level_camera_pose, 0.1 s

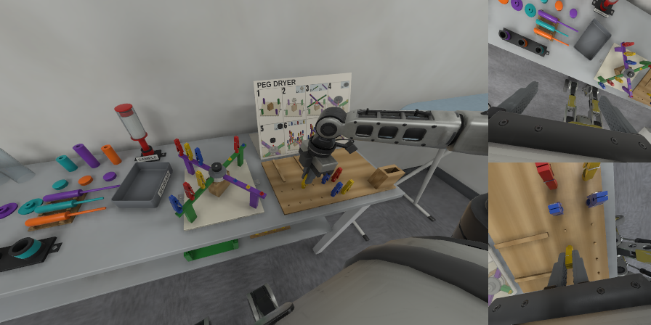R 209 417 345, 0 100 0, 24 0 -97, 11. L -371 51 188, 0 100 0, 91 0 41, 110. Base. Head -24 45. Camera 475, 0 71 71, 100 0 0
R552604336500600500524500403011 L407513297500600500591500541110 B500500500 E500500

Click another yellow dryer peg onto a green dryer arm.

R552601336500600500524500403000
